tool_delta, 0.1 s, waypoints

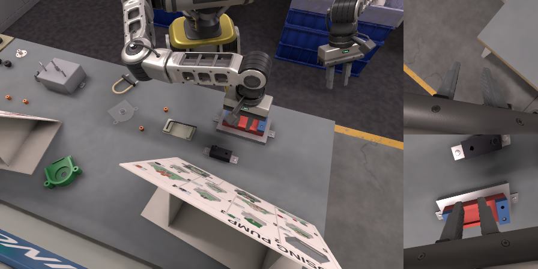R 105 578 369, 0 100 1, -93 0 37, 22. L 408 572 512, 21 90 -37, -98 16 -15, 34. Base. Camera 673, -2 86 50, 100 2 0

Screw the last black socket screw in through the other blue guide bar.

R540529493500500424500 L500501500 B500500500
